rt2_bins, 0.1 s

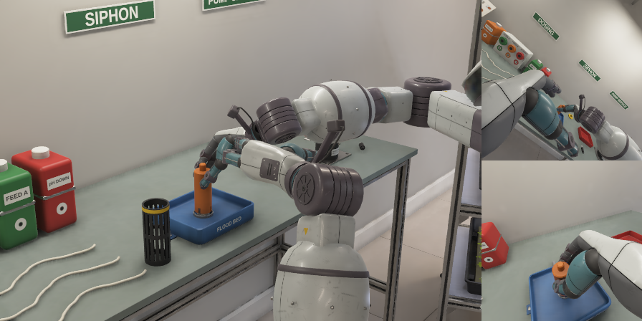R 821 -336 119, 52 28 -80, 48 -88 0, 34, tips 21 29 153, 30 82 154, 6 83 154. L 588 -80 299, 8 -97 -23, -100 -8 -5, 119, tips 21 14 152, 30 -130 154, 6 -130 154. Base. Camera 315 1092 747, 26 -90 -36, -96 -28 0

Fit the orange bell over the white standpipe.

0 128 128 125 128 128 128 215 128 128 128 128 128 128 128 128 128 128 128 128 128 128 128 0 128 128 128 128 128 128 128 128 128 128 128 128
